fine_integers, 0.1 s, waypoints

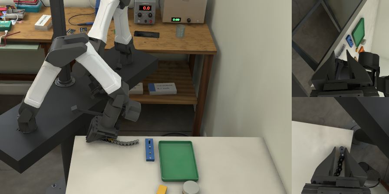R 241 -170 14, -25 -22 -94, -64 76 0, 24. L 257 8 97, 76 -11 -64, 65 12 75, 30. Camera 972 -911 1000, -43 67 -60, 82 57 5
24098,-17018,1367,9680,-26506,1689,2371,25686,790,9711,16009,17155,6256,3000

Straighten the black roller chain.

24186,-17051,1374,10894,-26099,1997,2369,25699,713,9715,16012,17154,6264,3000
